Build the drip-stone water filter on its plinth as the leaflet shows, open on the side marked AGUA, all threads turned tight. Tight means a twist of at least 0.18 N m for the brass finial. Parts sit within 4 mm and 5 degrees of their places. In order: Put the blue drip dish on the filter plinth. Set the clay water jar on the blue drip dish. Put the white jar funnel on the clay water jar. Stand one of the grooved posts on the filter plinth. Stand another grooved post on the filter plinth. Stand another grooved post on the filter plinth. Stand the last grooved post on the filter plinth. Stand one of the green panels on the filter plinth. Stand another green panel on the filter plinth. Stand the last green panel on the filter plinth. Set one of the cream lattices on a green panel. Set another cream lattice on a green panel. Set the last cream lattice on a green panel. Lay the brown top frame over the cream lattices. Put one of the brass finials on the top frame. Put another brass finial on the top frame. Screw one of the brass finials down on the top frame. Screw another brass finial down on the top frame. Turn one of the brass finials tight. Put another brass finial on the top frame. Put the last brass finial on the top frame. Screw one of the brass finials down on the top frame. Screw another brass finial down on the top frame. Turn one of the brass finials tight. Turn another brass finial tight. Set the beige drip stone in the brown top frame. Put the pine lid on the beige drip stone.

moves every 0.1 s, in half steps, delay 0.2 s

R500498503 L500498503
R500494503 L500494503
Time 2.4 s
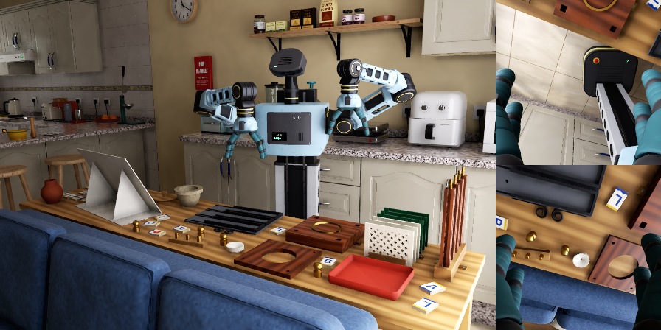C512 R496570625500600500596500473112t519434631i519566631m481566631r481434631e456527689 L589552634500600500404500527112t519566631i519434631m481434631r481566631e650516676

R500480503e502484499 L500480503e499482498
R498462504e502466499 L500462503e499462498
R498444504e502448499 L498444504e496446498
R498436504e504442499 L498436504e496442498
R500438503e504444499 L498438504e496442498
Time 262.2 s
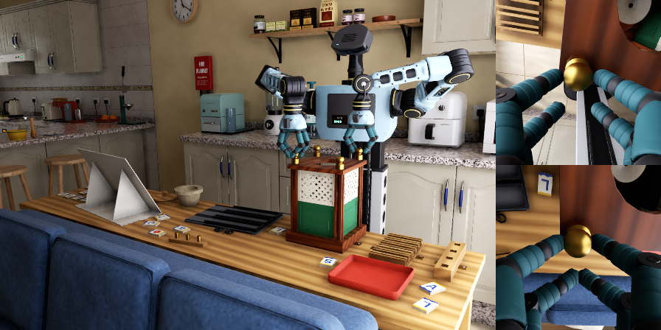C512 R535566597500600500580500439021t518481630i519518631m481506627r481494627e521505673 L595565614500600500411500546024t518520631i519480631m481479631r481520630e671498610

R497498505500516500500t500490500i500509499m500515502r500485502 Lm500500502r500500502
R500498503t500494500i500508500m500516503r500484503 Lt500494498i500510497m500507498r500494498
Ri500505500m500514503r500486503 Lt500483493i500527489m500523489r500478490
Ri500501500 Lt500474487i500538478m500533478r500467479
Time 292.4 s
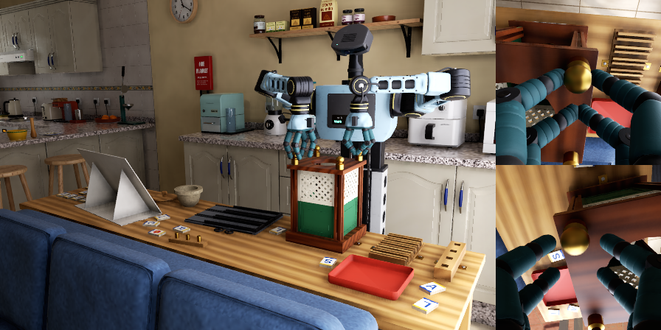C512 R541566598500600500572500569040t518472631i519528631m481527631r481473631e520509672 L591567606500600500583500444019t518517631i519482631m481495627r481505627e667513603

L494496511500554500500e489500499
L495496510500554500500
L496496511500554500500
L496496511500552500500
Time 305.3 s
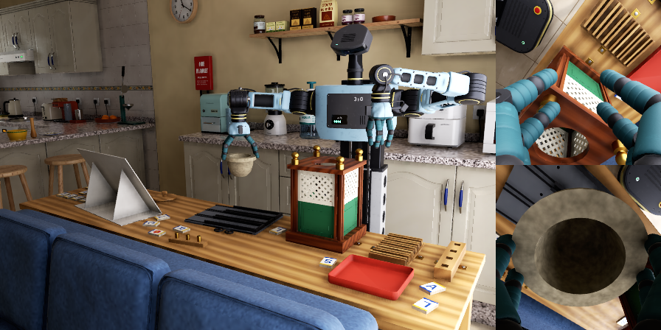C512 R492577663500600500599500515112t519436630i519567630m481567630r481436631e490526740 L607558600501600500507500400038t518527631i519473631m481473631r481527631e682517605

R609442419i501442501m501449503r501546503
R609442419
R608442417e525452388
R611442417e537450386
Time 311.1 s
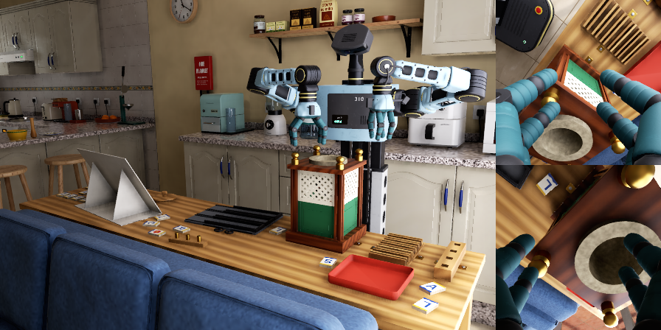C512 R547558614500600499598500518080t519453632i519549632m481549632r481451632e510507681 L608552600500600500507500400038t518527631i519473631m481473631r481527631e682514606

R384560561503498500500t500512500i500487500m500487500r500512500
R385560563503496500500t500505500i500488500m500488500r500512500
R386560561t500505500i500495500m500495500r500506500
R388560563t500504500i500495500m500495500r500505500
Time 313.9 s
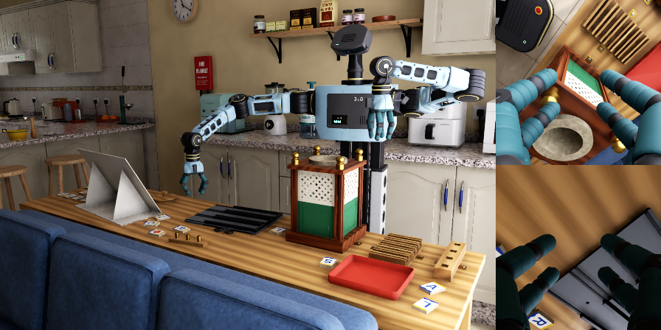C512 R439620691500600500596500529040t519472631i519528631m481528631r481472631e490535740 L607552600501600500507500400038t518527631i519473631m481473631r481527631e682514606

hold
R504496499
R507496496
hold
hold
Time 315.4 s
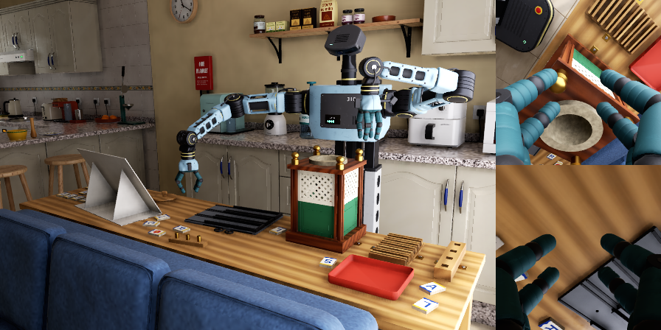C512 R433619697499600501596501526040t519472631i519528631m481528631r481472631e483535746 L599552603500600500505500400038t518527631i519473631m481473631r481527631e672514608

B503445478
B503449480
B503456483
B502466487
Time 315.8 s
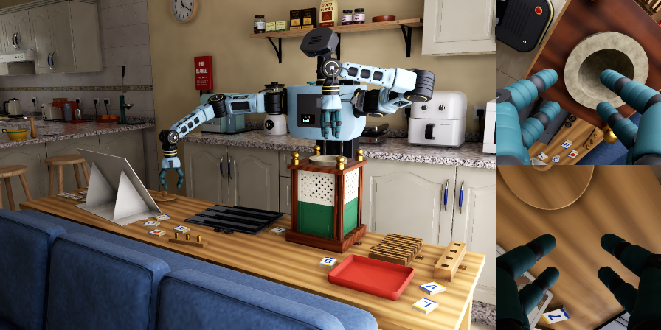C512 R408621722500600500598500520040t519472631i519528631m481528631r481472631e465535765 L566552617501600500498500400038t518527631i519473631m481473631r481527631e645514615

B501479492
hold
hold
hold
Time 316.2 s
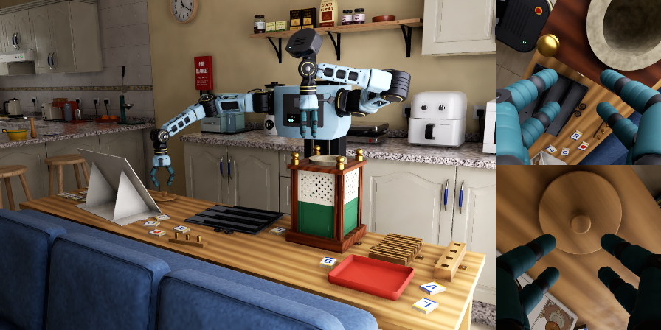C512 R397621734500600500599500516040t519472631i519528631m481528631r481472631e454535778 L551552624501600500495500400038t518527631i519473631m481473631r481527631e628514620

hold
hold
hold
hold
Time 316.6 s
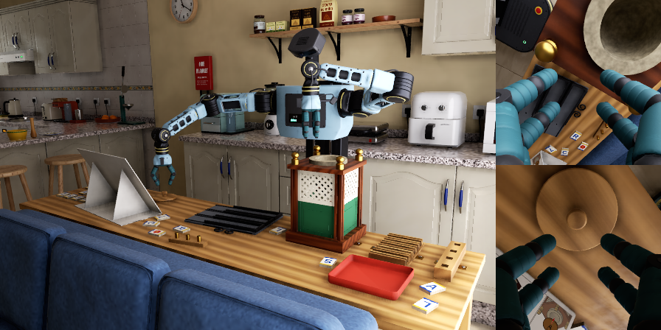C512 R398620733500600501599500516040t519472631i519528631m481528631r481472631e453535778 L553552623500600500495500400038t518527631i519473631m481473631r481527631e627514620

hold
R504498499
R503514503
R502530506
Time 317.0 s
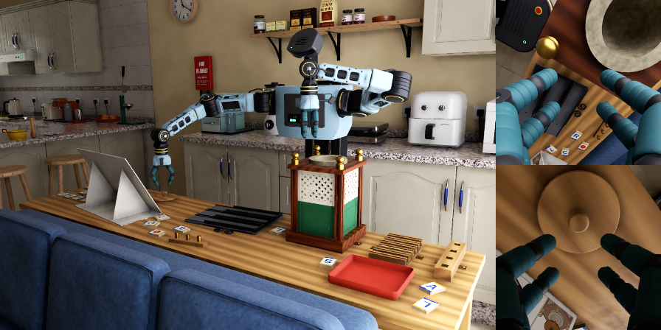C512 R398620734500600500599500516040t519472631i519528631m481528631r481472631e453535778 L553552624501600500495500400038t518527631i519473631m481473631r481527631e627514620

R502546506
R504552505
R503552503
R503546500
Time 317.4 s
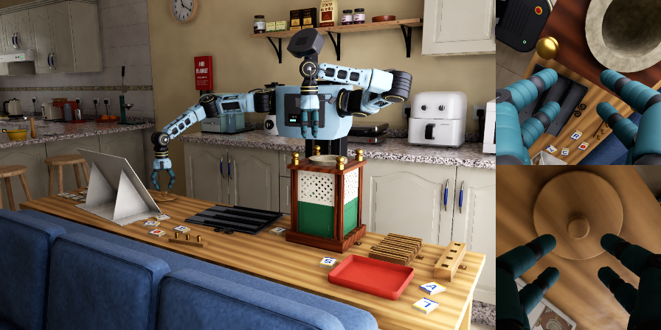C512 R398626734500600500599500516040t519472631i519528631m481528631r481472631e453536776 L552552624501600500495500400038t518527631i519473631m481473631r481527631e627514620

R503530500
hold
hold
Rt500505500i500494500m500494500r500506500
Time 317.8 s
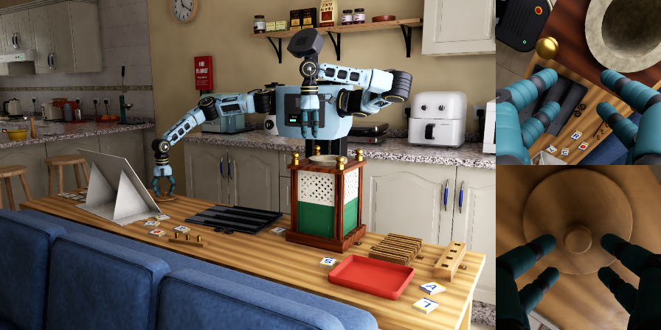C512 R398633734500600501599500516040t519472631i519528631m481528631r481472631e452539772 L552552624501600500495500400038t518527631i519473631m481473631r481527631e627514620

Rt500512500i500488500m500488500r500512500
Ri500488500m500488500r500512500
Rt500511500i500489500m500489500r500511500
Rt500505498i500489496m500491497r500509497
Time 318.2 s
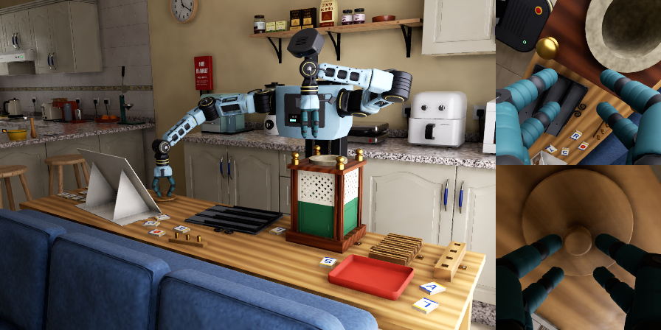C512 R398633735500600500599500516030t519477631i519523631m481523631r481477631e452539772 L552552624501600500495500400038t518527631i519473631m481473631r481527631e627514620

Rt500515492i500474486m500478488r500522488
Rt500523487i500462476m500470480r500530480
Rt500524487
Ri500464477m500478485
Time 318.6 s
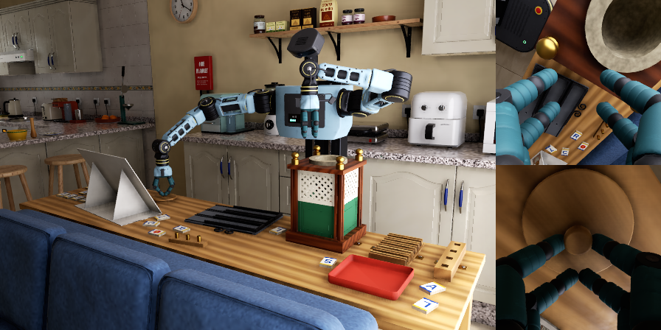C512 R398633735500600501599500516019t519482631i519518631m481508628r481492628e452539772 L552552624501600500495500400038t518527631i519473631m481473631r481527631e627514620

hold
Ri500463476
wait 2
R503472500
R507444499497500500500
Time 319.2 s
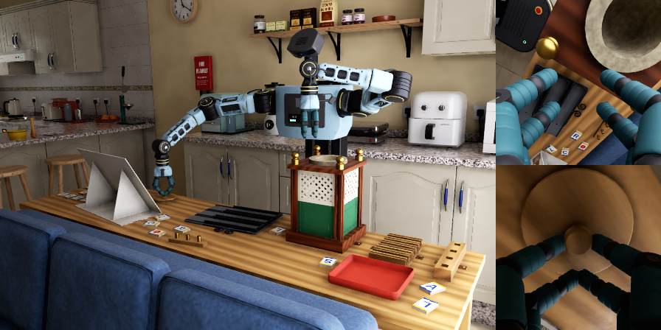C512 R398633735500600500599500516018t519483629i519517631m481505626r481495626e452539772 L552552624501600500495500400038t518527631i519473631m481473631r481527631e627514620

R525414483497502500500
R547398465499504498500
R568398447500506500500
R583406434502508499500
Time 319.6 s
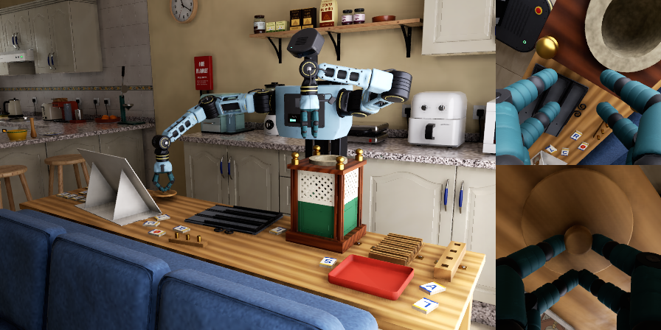C512 R398628734500600500599500516018t519483629i519517631m481505626r481495626e453536777 L552552624501600500495500400038t518527631i519473631m481473631r481527631e627514620

R592418426502508499500
R598426421502508499500
R602430420499506498500
R604432418499506498500
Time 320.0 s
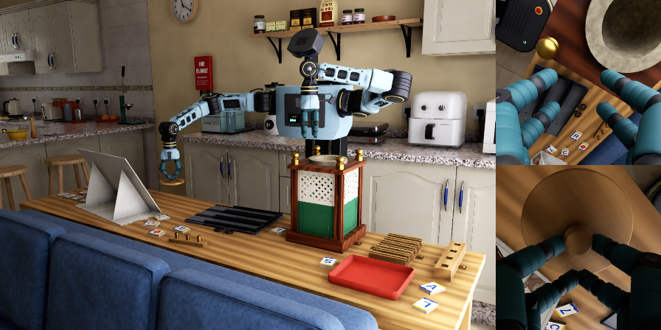C512 R411611724499600500599501512018t519483629i519517631m481505626r481495626e455533783 L553552624501600500495500400038t518527631i519473631m481473631r481527631e627514620

R605432420500506497500
R604432418500508497500e484482461 Le500500500
R604434418500508497500
R604434418
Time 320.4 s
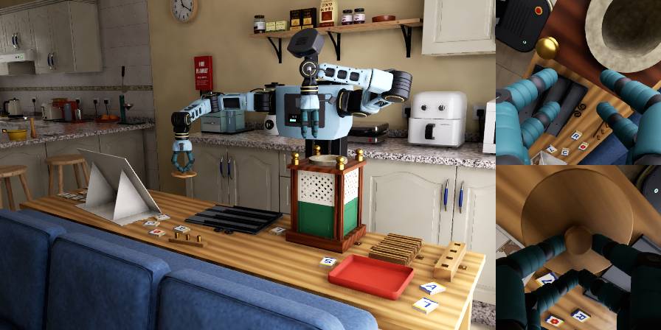C512 R427599711499600499600501508018t519483629i519517631m481505626r481495626e455532782 L552552624501600500495500400038t518527631i519473631m481473631r481527631e627514620

R604434418502506499500
R604432418500506500500
R604432418499508498500
R605434420499508498500
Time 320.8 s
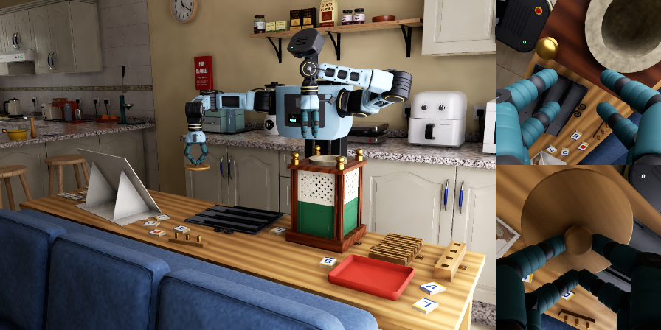C512 R442590699499600500600501505018t519483629i519517631m481505626r481495626e452529774 L553552624501600500495500400038t518527631i519473631m481473631r481527631e627514620

R605434420500508497500e493464403
R604434418500506497500e500456397
R604434418499506498500
R604434418499506498500
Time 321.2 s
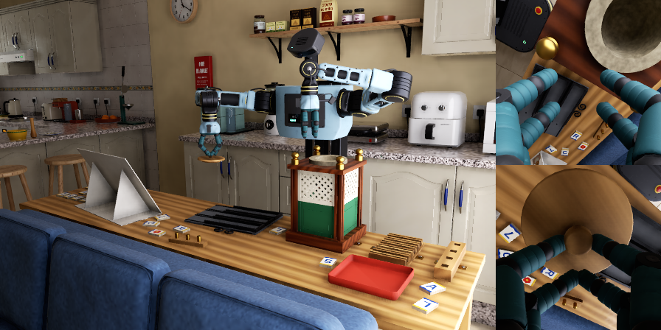C512 R461578684499600500600501499018t519483629i519517631m481505626r481495626e450524760 L553552624501600500495500400038t518527631i519473631m481473631r481527631e627514620

R605434420499506498500
R602434422499506498500
R590442430499506498500
R574454444
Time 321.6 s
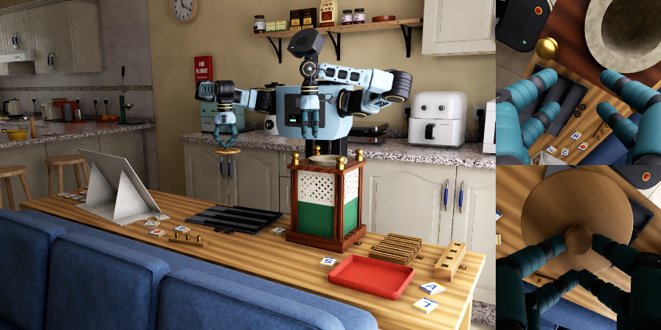C512 R476568672499600500600501496018t519483629i519517631m481505626r481495626e452516742 L553552624501600500495500400038t518527631i519473631m481473631r481527631e627514620

R548470467499504498500
hold
hold
hold
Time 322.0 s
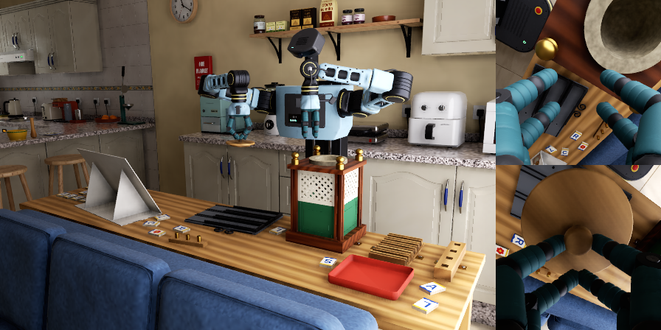C512 R491558660500600500600500493018t519483629i519517631m481505626r481495626e458511728 L553552623500600500495500400038t518527631i519473631m481473631r481527631e627514620

hold
hold
hold
hold
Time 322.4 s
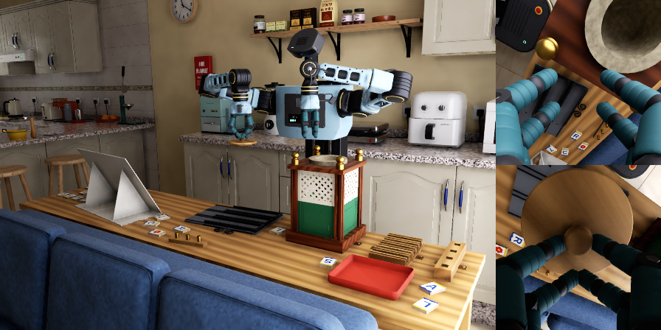C512 R492558659500600499600500492018t519483629i519517631m481505626r481495626e458511728 L553552623500600500495500400038t518527631i519473631m481473631r481527631e627514620

R498500504
hold
hold
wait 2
B501503505
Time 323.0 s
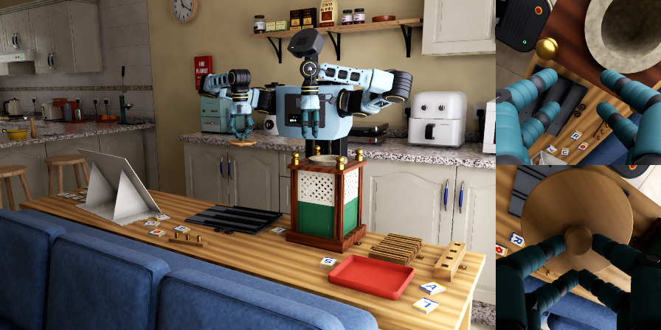C512 R492558659500600499600500492018t519483629i519517631m481505626r481495626e458511728 L553552623500600500495500400038t518527631i519473631m481473631r481527631e627514620

B503513518
B505526536
B506537551
B507543559
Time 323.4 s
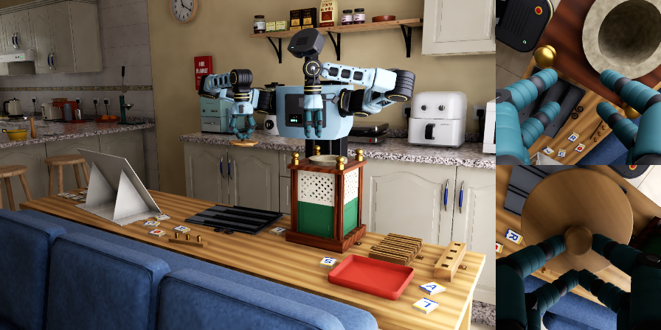C512 R493558657501600499600499494018t519483629i519517631m481505626r481495626e459511724 L555552622501600499497500400038t518527631i519473631m481473631r481527631e631514620

Rt500522489i500463475 B507543558
B506536549
R492498512500500500500 B504524534
B502511516
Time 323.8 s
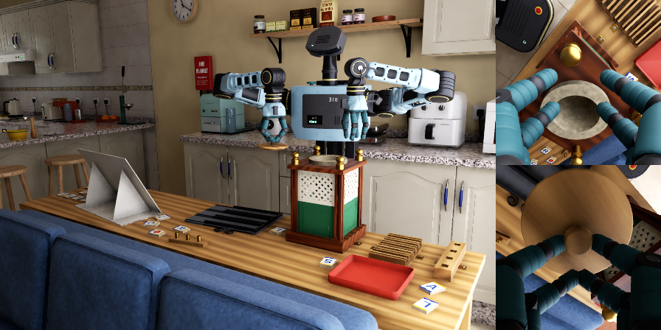C512 R525558629500600500599500512018t519483629i519517631m481505626r481495626e475511693 L592553605500600501515501401038t518527631i519473631m481473631r481527631e661514619

hold
hold
hold
hold
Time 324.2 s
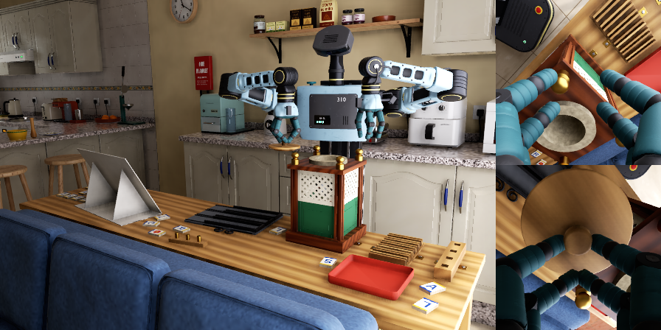C512 R531558625500600500599500516018t519483629i519517630m481505626r481495626e482511683 L599552605501600500519500402038t518527631i519473631m481473631r481527631e672513619

hold
hold
hold
hold
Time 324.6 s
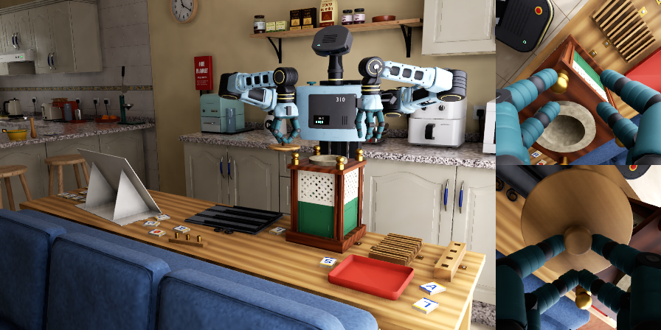C512 R532558624500600500599500517018t519483629i519517630m481505626r481495626e482511683 L600552604500600500519500402038t518527631i519473631m481473631r481527631e672514619

R521494487 L508498501
R549488468 L521500497
R580480446 L530500495
R601476434 L532500494
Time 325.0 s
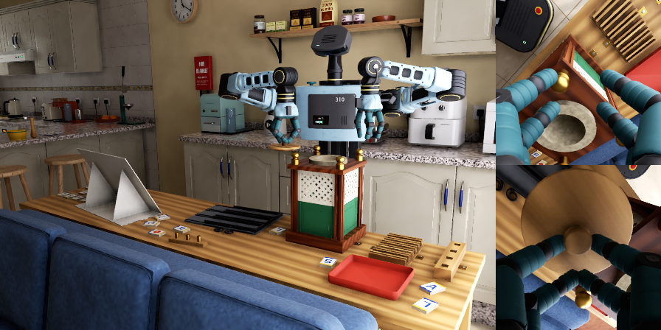C512 R533558624500600500599500516018t519483629i519517630m481505626r481495626e483511682 L600552604501600500519500402038t518527631i519473631m481473631r481527631e673514619

R613474426 L523500496
R615476425
R612484424
R601498431
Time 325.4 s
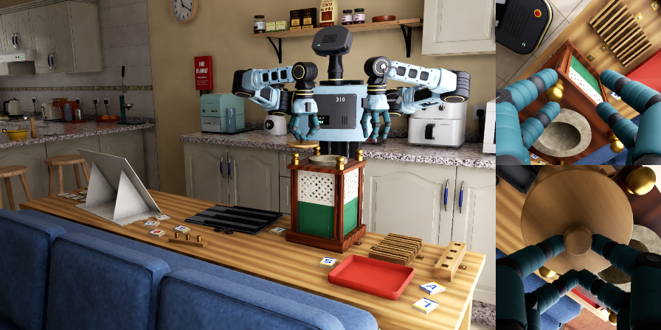C512 R547554614500600501599500516018t519483629i519517630m481505626r481495626e496509670 L604552603500600500519500402038t518527631i519473631m481473631r481527631e676515621

R574518452
R543534473
R518530490
hold
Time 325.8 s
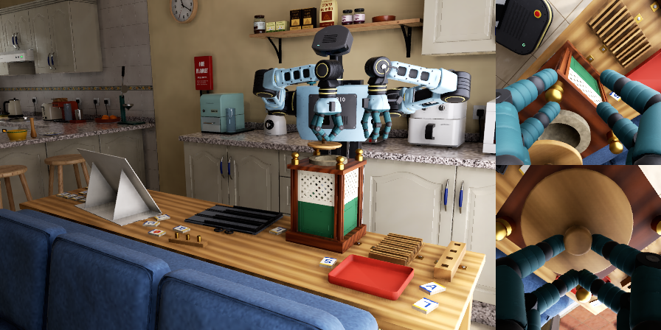C512 R565554601500600501599500517018t519483629i519517630m481505626r481495626e516509661 L605552603500600500519500402038t518527631i519473631m481473631r481527631e676515621

hold
hold
R500500503499500498500
hold
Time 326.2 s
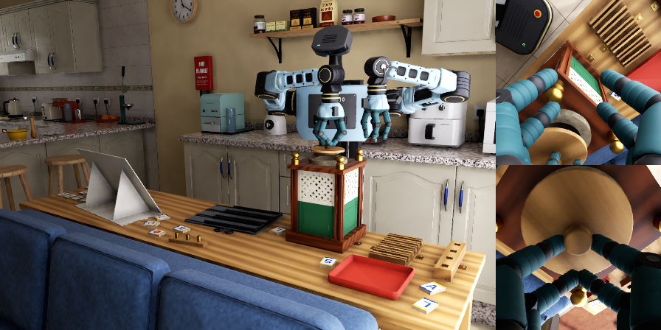C512 R566558600500600500599500516018t519483629i519517630m481505626r481495626e518511659 L605552603501600500519500402038t518527631i519473631m481473631r481527631e676515621

hold
hold
hold
R498498504
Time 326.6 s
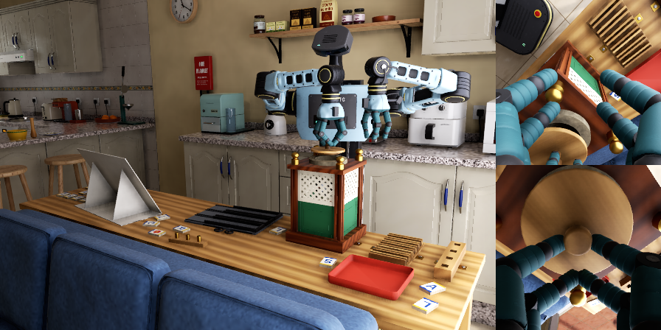C512 R567558600500600500599500517018t519483629i519517630m481505626r481495626e518511659 L605552603500600500519500402038t518527631i519473631m481473631r481527631e676515621

L497496505
hold
hold
hold
R498498504
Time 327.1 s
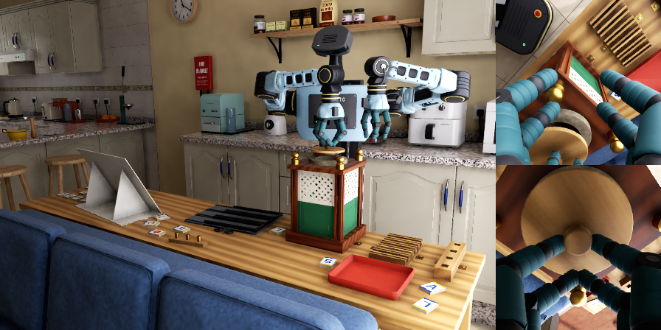C512 R566558600500600500599500516018t519483629i519517630m481505626r481495626e517511660 L605552603500600500519500402038t518527631i519473631m481473631r481527631e676515621

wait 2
R498504504
R498512501
R498522501
R500526503
R500526503
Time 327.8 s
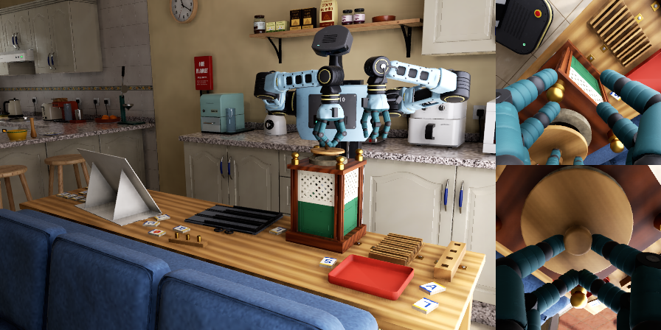C512 R566559600500600500599500516018t519483629i519517630m481505626r481495626e517511660 L604552603500600500519500402038t518527631i519473631m481473631r481527631e676515621

R498522504
R498516504
hold
hold
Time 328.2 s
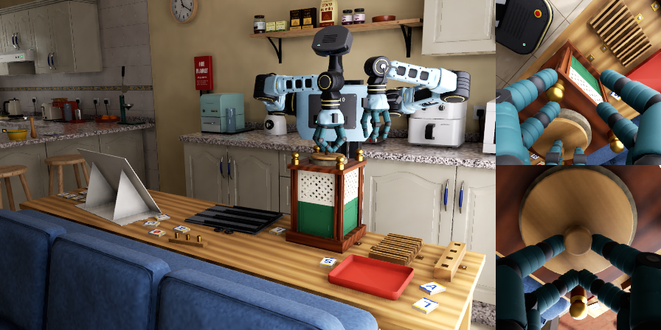C512 R566563600500600500599500516018t519483629i519517630m481505626r481495626e517513659 L604552603500600500519500402038t518527631i519473631m481473631r481527631e676515621

hold
Rt500518493i500470483m500483489r500517489 L517498501
R498496504t500506498i500489496m500494497r500506497 L538498501
R498476504t500499500i500501500m500501500r500499500 L568496499
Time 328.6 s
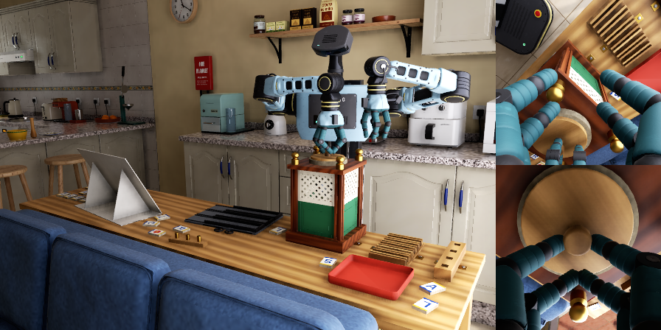C512 R566564600501600500599500516018t519482630i519516630m481505626r481495626e516513659 L605552603500600500519500402038t518527631i519473631m481473631r481527631e676515621

R498456507t500497500i500503500m500503500r500497500 L584496499
R493440514t500495500i500504500m500504500r500496500 L582496497
R483438526t500482501i500517500m500522504r500478504 L567496501
R461450550t500478501i500523500m500531505r500469505 L541498502
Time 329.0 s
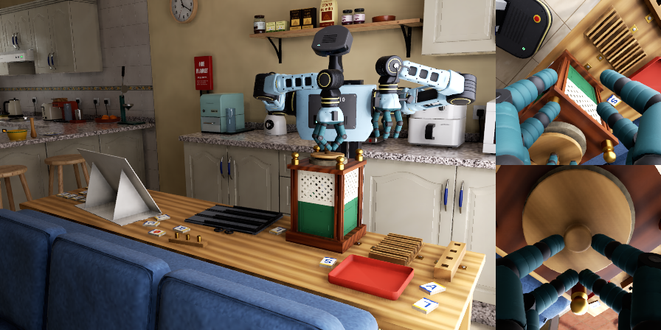C512 R566561600501600500599500516023t519480630i519519631m481507626r481493626e517512659 L614552603500600500519500402038t518527631i519473631m481473631r481527631e684517625

R438466575m500528504r500472504
R424480592i500511500m500518501r500482501
R419490602m500509500r500491500
R419496605r500495500
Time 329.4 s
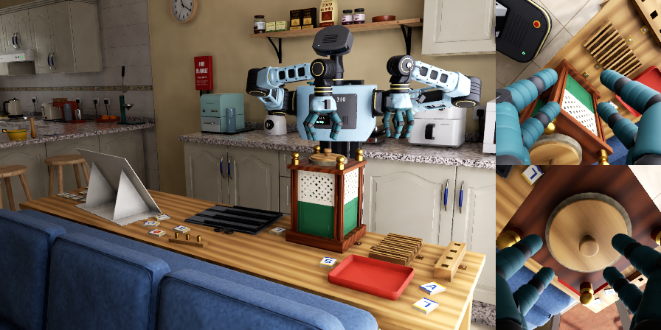C512 R560552609500600499599500517066t519458631i519540631m481536631r481464631e509508663 L623551602500600500519500402038t518527631i519473631m481473631r481527631e690520629

R421498605
R421498605m500502500 L501498502
R420500606
R419500605m500501500
